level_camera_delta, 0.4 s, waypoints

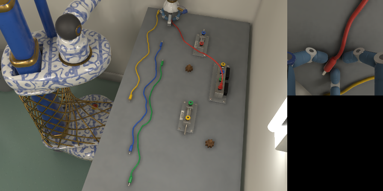R 152 1175 1354, 0 100 -1, -93 -1 -36, 28, tips 0 -23 132, 19 11 132, -19 11 132. Base. Camera 1174, 0 82 58, 100 0 0

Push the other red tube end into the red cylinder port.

R500501500500500500513t500497501i508504500m493504501 B500500500
